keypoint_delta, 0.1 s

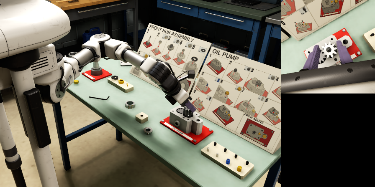R 197 604 923, 58 77 25, 40 0 -92, 41. Base. Camera 717, 0 51 86, 100 -1 0

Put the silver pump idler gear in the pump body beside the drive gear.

R500504501505501491497500509 B500500500
